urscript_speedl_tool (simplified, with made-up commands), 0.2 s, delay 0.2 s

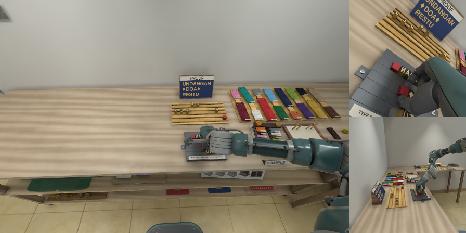R 129 620 335, -1 100 -1, -2 1 100, 8, tips 15 30 125, 15 62 126, 7 45 62, -10 42 56, -22 42 51. Base. Camera 651, 0 78 62, 100 0 0

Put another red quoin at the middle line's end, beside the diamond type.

speedl(in_tool([0.001, -0.007, -0.040, 0.05, -0.04, -0.09]), a=5)
rq_move(215)
set_thumb([0.000, -0.015, 0.000])
set_index([0.000, 0.021, 0.001])
set_middle([0.000, 0.000, 0.011])
set_ring([0.003, -0.013, 0.012])
set_little([-0.002, -0.010, 0.020])
set_base([0.000, 0.000, 0.00])
